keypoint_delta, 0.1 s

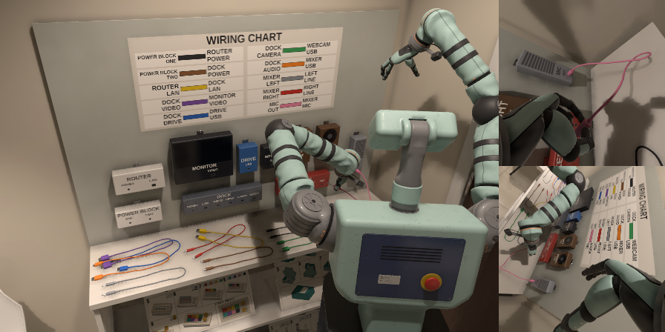R 500 316 1203, 33 85 42, -92 19 34, 81, tips 13 -10 103, 18 89 104, 3 90 105. L 349 771 1225, -29 95 13, -46 -2 -89, 3, tips 14 -28 90, 17 -49 92, 6 -38 53. Base. Camera 921, 0 48 88, 100 -1 0

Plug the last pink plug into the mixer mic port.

R500500500t500500500i500500500 L497498498511503510511503499t502487493i501513492m500500500
